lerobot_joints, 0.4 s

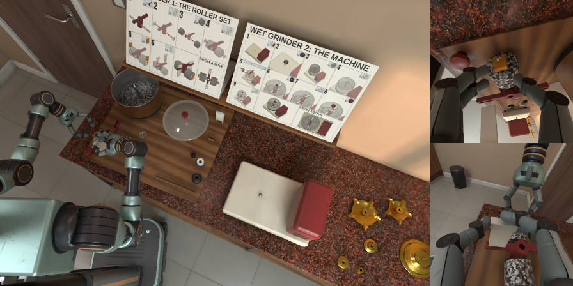R joints -4 -4 109 58 -82 8, 458 -19 206, 28 87 -41, 96 -21 21, 25, tips 0 -23 145, 12 7 141, -12 30 147. L joints 35 -5 59 24 -100 151, 562 80 109, -14 -46 -87, 83 -54 15, 35, tips 0 27 145, 12 -26 147, -12 -26 146. Torso joints 780. Base. Camera 15 -539 1300, 38 1 -92, 3 -100 0
{"right_j1.pos": -3.8, "right_j2.pos": -3.7, "right_j3.pos": 109.4, "right_j4.pos": 58.3, "right_j5.pos": -81.9, "right_j6.pos": 7.9, "right_grip.pos": 19, "right_thumb_x.pos": 0.0, "right_thumb_y.pos": -23.1, "right_thumb_z.pos": 145.0, "right_index_x.pos": 11.5, "right_index_y.pos": 6.8, "right_index_z.pos": 140.7, "right_middle_x.pos": -11.5, "right_middle_y.pos": 30.4, "right_middle_z.pos": 146.6, "left_j1.pos": 34.9, "left_j2.pos": -5.5, "left_j3.pos": 58.7, "left_j4.pos": 24.1, "left_j5.pos": -100.0, "left_j6.pos": 151.3, "left_grip.pos": 28, "left_thumb_x.pos": 0.0, "left_thumb_y.pos": 26.7, "left_thumb_z.pos": 145.4, "left_index_x.pos": 11.5, "left_index_y.pos": -25.5, "left_index_z.pos": 146.8, "left_middle_x.pos": -11.5, "left_middle_y.pos": -26.1, "left_middle_z.pos": 146.3, "t1.pos": 779.6, "forward.pos": 0.0, "left.pos": 0.0, "turn_left.pos": 0.0}

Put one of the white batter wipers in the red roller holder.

{"right_j1.pos": -5.2, "right_j2.pos": -5.2, "right_j3.pos": 109.0, "right_j4.pos": 57.2, "right_j5.pos": -80.0, "right_j6.pos": 5.3, "right_grip.pos": 8, "right_thumb_x.pos": 0.0, "right_thumb_y.pos": -3.9, "right_thumb_z.pos": 138.2, "right_index_x.pos": 11.5, "right_index_y.pos": 6.1, "right_index_z.pos": 140.3, "right_middle_x.pos": -11.5, "right_middle_y.pos": -0.4, "right_middle_z.pos": 135.2, "left_j1.pos": 34.9, "left_j2.pos": -5.5, "left_j3.pos": 58.7, "left_j4.pos": 24.1, "left_j5.pos": -100.0, "left_j6.pos": 151.3, "left_grip.pos": 28, "left_thumb_x.pos": 0.0, "left_thumb_y.pos": 26.4, "left_thumb_z.pos": 145.3, "left_index_x.pos": 11.5, "left_index_y.pos": -24.7, "left_index_z.pos": 146.1, "left_middle_x.pos": -11.5, "left_middle_y.pos": -26.6, "left_middle_z.pos": 146.5, "t1.pos": 779.6, "forward.pos": 0.0, "left.pos": 0.2, "turn_left.pos": 0.0}
